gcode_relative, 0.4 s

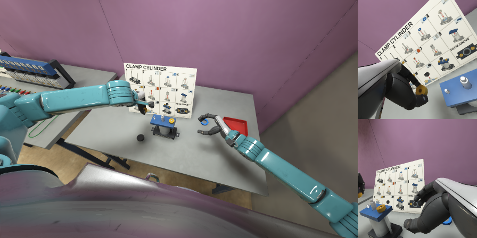R 426 -7 155, 1 87 -50, 98 9 19, 46, tips 15 16 124, 21 77 125, 4 77 125. L 426 276 189, 0 0 -100, -95 -32 0, 11, tips 15 -29 124, 15 -64 125, 7 -45 62. Base. Head 14 54. Camera 102 18 633, 57 14 -81, 25 -97 0

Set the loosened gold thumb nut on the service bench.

T1 G91 G1 X0.0 Y0.0 Z0.0 A0.0 B0.0 C0.0 S45.8
T2 G91 G1 X-0.7 Y28.5 Z-77.1 A0.1 B-0.1 C-5.9 S0.0
